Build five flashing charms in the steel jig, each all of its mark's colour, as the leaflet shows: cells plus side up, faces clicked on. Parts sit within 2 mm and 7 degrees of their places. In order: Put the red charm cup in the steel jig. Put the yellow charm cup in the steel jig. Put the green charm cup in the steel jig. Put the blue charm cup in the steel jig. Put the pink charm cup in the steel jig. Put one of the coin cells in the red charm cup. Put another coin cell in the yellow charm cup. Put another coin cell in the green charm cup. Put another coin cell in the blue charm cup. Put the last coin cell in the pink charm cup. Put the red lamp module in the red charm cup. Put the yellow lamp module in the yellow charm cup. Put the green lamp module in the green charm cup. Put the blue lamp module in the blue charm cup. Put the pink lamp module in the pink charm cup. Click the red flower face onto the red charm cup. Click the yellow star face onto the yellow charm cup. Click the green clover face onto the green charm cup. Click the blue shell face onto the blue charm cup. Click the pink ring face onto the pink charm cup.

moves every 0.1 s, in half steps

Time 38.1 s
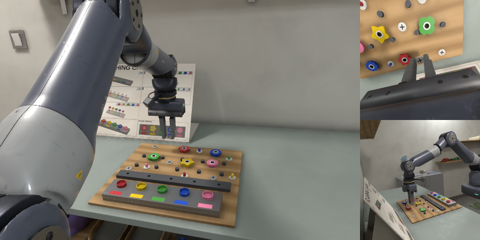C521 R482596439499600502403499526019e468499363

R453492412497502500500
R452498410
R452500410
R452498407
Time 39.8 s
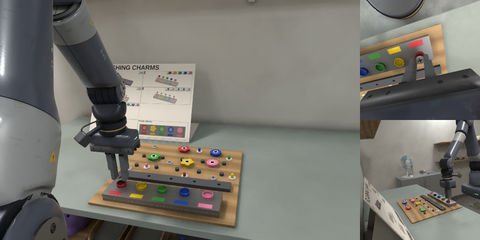C521 R455598388499600500404499527019e454472335

R502516499
R502516499
R502508499
R502502499
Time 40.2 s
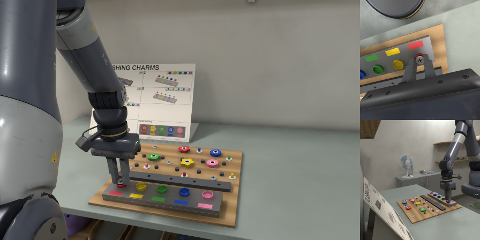C521 R455601388499600500404500527019e454474337

R502500499
hold
hold
R502500499500500500510
hold
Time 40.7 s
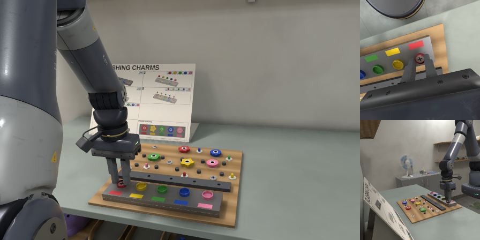C521 R455601388499600500404500527022e454474338

hold
hold
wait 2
R499488506
R499480514
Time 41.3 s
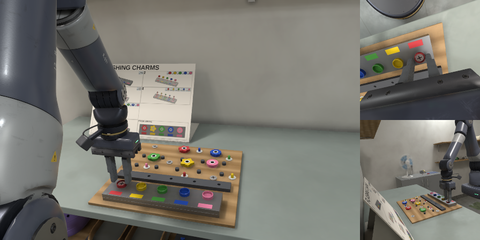C521 R455601389500600500404500527029e454474337

R500480531
R499486550
R498492569
R497498578
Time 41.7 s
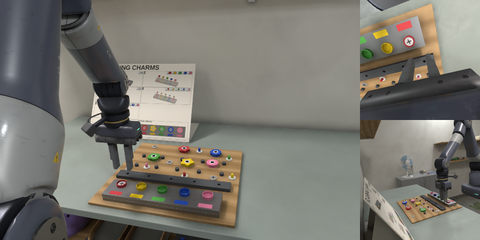C521 R454598401499600500404500527029e454476341

R497502578
R499508571
R499516550
R499520527
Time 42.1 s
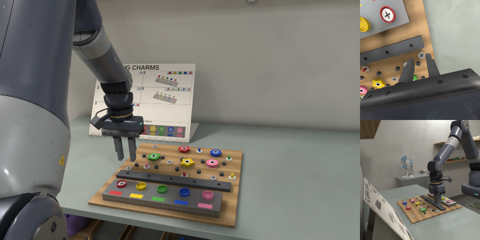C521 R454601415499600499404500527029e454484351

R499514511
hold
hold
hold
hold
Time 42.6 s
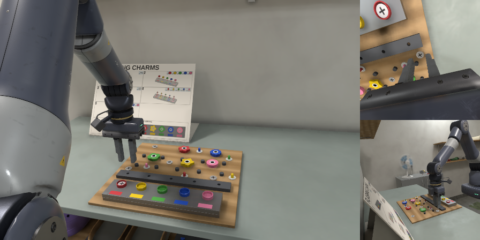C521 R454602416499600500404500527029e453485353

R500518497
R500536497
R500536497
R502520499
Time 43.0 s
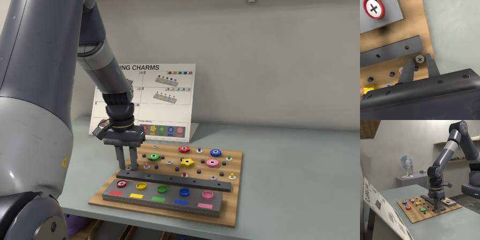C521 R454608416499600500404500527029e453488356

R500508497
hold
hold
R500500497500500500497
hold
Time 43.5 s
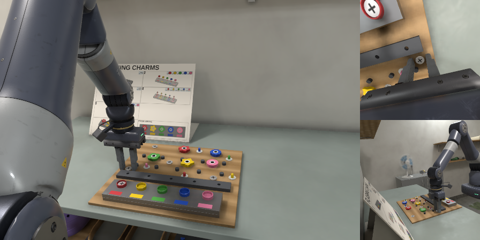C521 R454609416499600500404500527028e453489356

hold
R503500497500500500497
hold
R502500499500500500497
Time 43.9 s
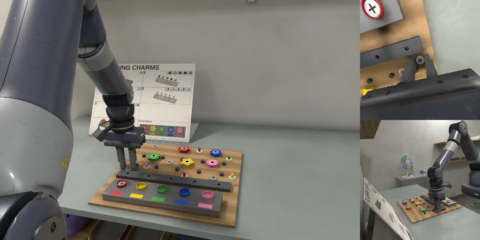C521 R454609416499600500404500527023e453489356

hold
R502500499500500500497
hold
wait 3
R500486497
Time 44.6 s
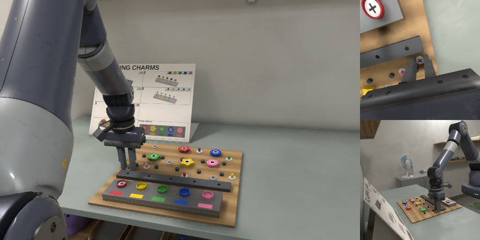C521 R454609416499600500404500527019e454489356

R500470497
R504452492
R509446480
R522452454
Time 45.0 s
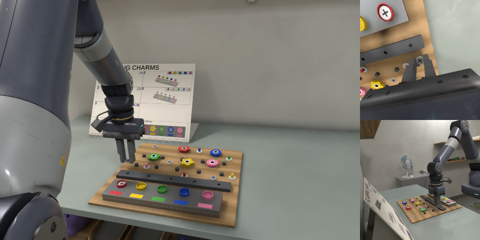C521 R455600414499600500404500527019e454484351

R532466432
R539484416
R540496410
R538502417
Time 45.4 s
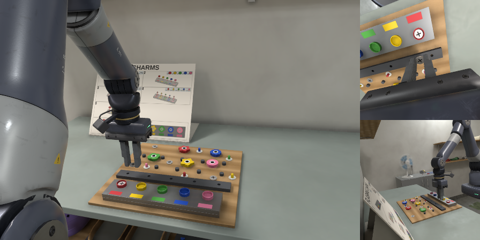C521 R462596397499600500404499527019e457475339

R534504425
R527508444
R516512463
R509510482
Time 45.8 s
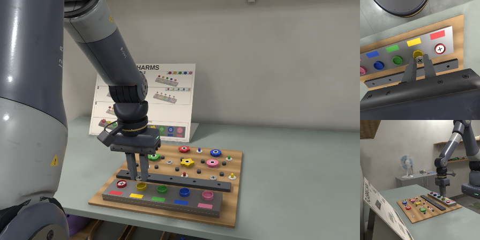C521 R468598385499600500404499527019e460472333

hold
R502500499
hold
hold
R500508500
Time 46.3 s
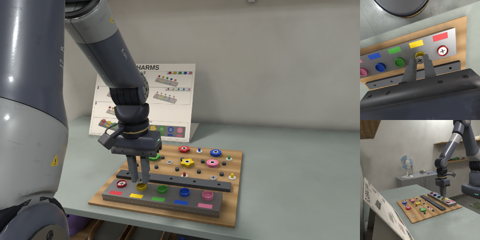C521 R468598384499600500404500527019e460472333

R500514500
R499514498
R500508497
R502504499
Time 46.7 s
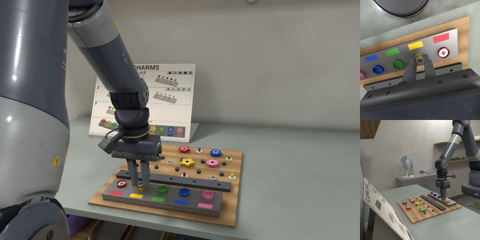C521 R468601384500600500404500527019e460473336

hold
hold
hold
R499498498500500500510
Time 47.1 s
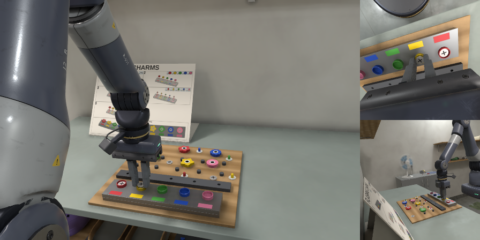C521 R468601384499600500404500527020e460473336

hold
hold
R502500499
hold
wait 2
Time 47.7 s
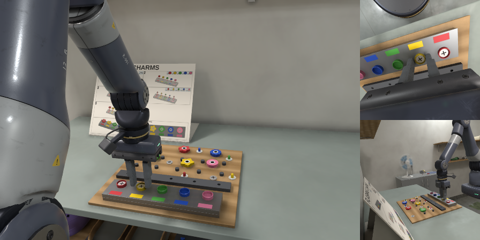C521 R468601384500600500404500527029e460473336

R500484510
R502472524
R503474544
R503482560
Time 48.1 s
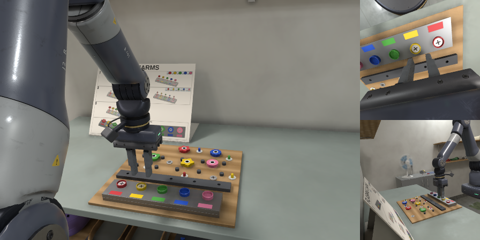C521 R469597392499600500404500527029e460473336

R504490577
R504494593
R503498598
R503498598503500500500
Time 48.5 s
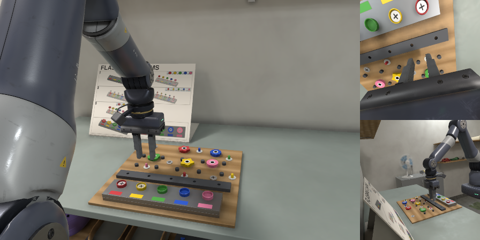C521 R469596412499600499404500527029e461480346

R504498600
R504498600
R504500600
R505500597
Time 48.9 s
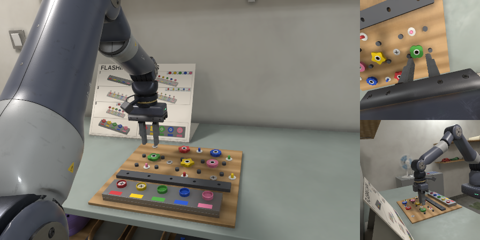C521 R470596434499600500404499526029e461492359

R504506593
R502512581
R502522556503500500500
R501526530
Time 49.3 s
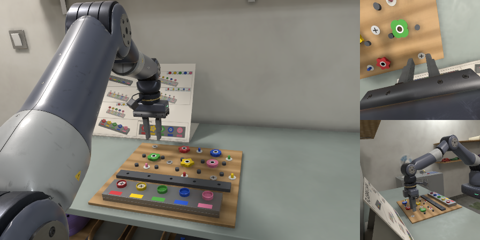C521 R470601449499600500404499526029e462508370

R502516512
R501504504
hold
hold
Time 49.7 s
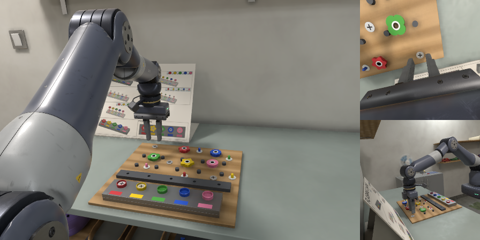C521 R470602450499600501404499526029e462511371

R500518497
R500536497
R502536499
R502520499
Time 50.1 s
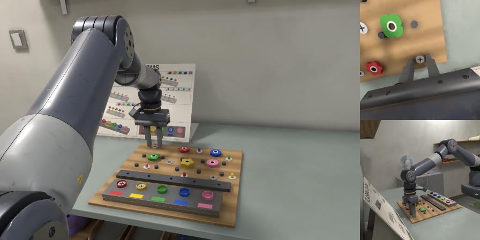C521 R470609450499600501404499526029e462514373

R502508499
hold
hold
R500500497500500500497
hold
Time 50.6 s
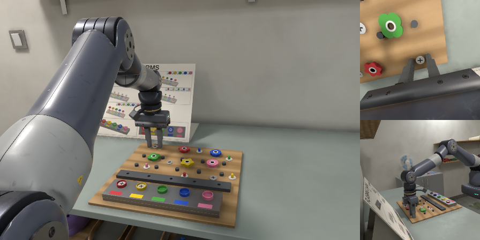C521 R470609450499600501404499526027e462514373

R500500497500500500497
hold
R499500498501500502497
hold
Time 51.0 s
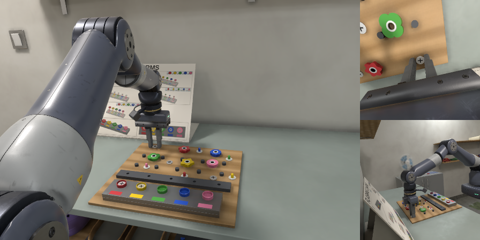C521 R471609450499600501404499526021e462514373

R499500498500500500497
hold
R500500497500500500497
hold
hold
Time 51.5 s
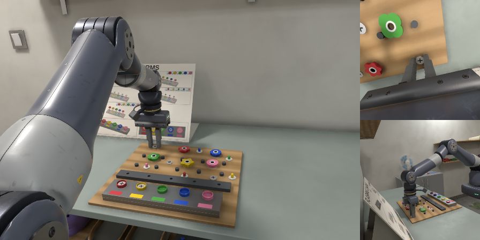C521 R470609450499600501404499526019e462514373

hold
R500486497
R500468497
R502448490
R505442475
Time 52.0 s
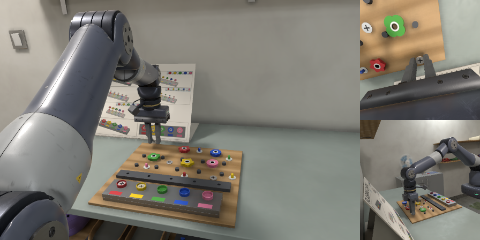C521 R470603449499600501404499526019e462510371

R510446446
R514460419
R516478404
R517492398
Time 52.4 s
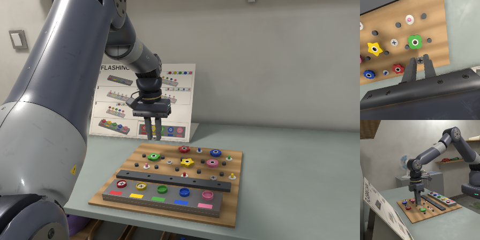C521 R473595434499600501404499526019e463494360

R517498395
R517500395
R517500395
R516500394497500500500
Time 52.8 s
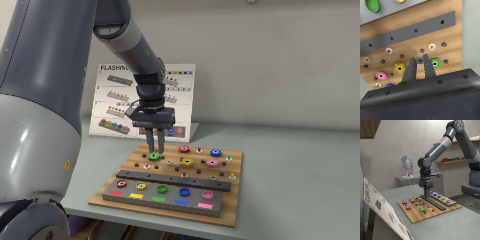C521 R477595412499600501404499527019e464481347

R517500395
R517500395
R515504405
R514508416
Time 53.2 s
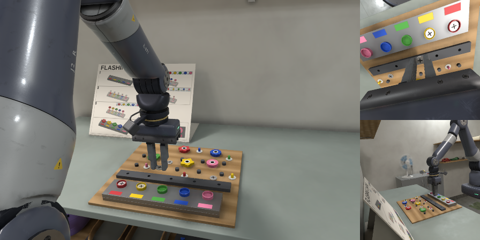C521 R480595390499600501404499527019e465473335

R510514437
R507518461
R503514479
hold
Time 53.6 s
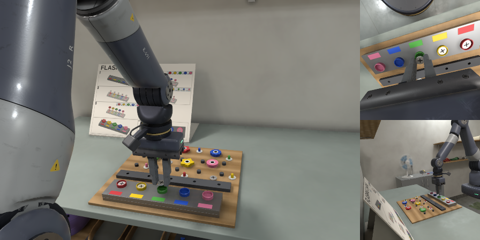C521 R482598380499600500404499527019e466471331

R502500499
hold
hold
hold
R500508500
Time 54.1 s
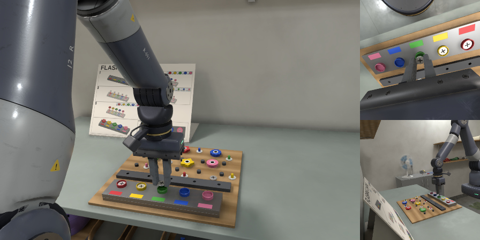C521 R482598380500600500404500527019e466471331

R500516500
R500514500
R499508498
hold
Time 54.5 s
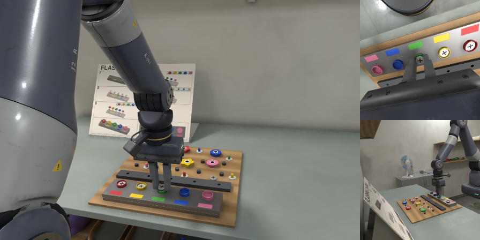C521 R482601380500600500404500527019e467473334

R502500499
R502500499
hold
R499500498500500500510
hold
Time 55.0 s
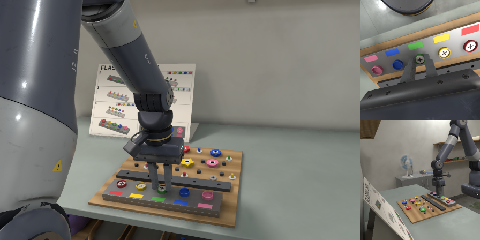C521 R482601380500600500404500527028e467473334

R502498499
R502498499
hold
hold
R501488504
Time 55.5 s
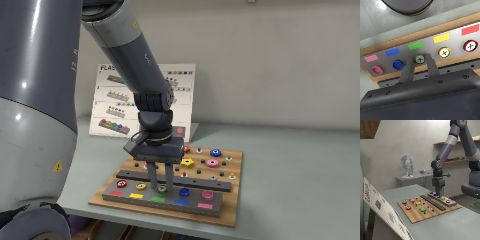C521 R482601380500600500404500527029e467473334

R501478514
R504478536
R504482559
R505490579
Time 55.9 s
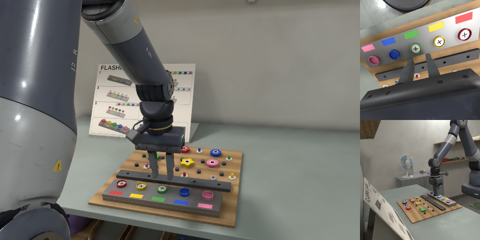C521 R482597388500600500404500527029e466474335

R506496589
R506498596
R508498597
R505504591
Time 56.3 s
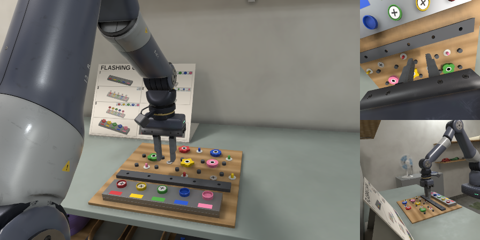C521 R484597409499600500404500527029e468482347

R504510577
R505520553503500500500
R503526529
R502516512
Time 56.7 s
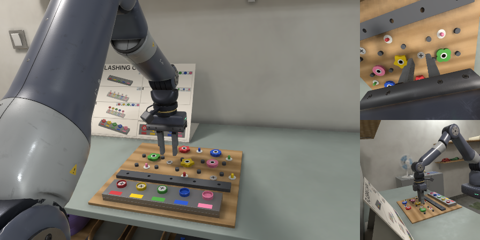C521 R484601422499600500404499526029e469490356

R500504503
hold
hold
R500518497
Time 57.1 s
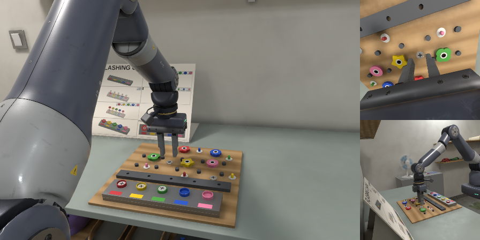C521 R484602422499600501404499526029e469491356

R500536497
R502536499
R502520499
R500508497
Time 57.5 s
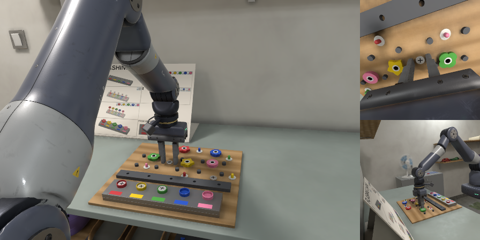C521 R484609422499600500404499527029e470494359

hold
hold
R499500498500500500497
hold
R500500497500500500497
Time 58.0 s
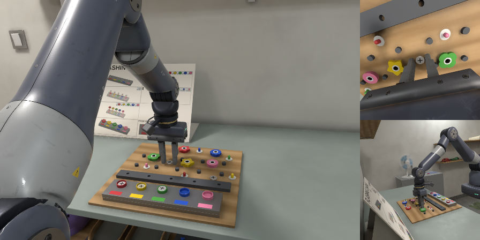C521 R484609422500600501404499526026e469494359

hold
R502500499500500500497
hold
R500500497500500500497
hold
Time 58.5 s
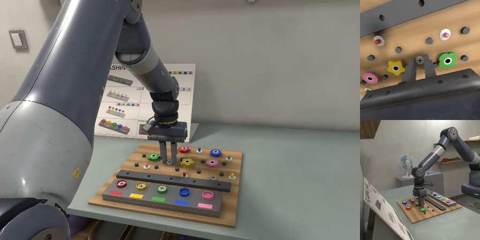C521 R484609422499600500404499527019e469494359

hold
R500500497500500500497
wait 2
R502486499
R500470497
R502452490
